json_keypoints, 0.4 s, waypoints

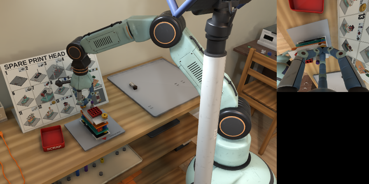R 475 304 125, 1 0 -100, 72 -69 0, 2, tips 0 -10 146, 8 3 147, -8 4 146. Base. Camera -354 725 826, 61 -54 -57, -63 -77 6
{"arm": {"points": [473.9, 303.4, 245.2, 466.8, 311.4, 125.2, 483.0, 295.9, 125.2], "thumb": [0.0, -9.8, 146.4], "index": [8.1, 3.4, 146.5], "middle": [-8.4, 3.8, 146.3]}, "base": [0.0, 0.0, 0.000]}

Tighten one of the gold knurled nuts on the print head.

{"arm": {"points": [475.0, 303.3, 247.2, 465.0, 311.5, 127.2, 484.9, 293.4, 127.3], "thumb": [0.0, -11.2, 147.2], "index": [7.1, 8.4, 147.5], "middle": [-11.4, 5.8, 147.3]}, "base": [0.1, 0.0, 0.000]}
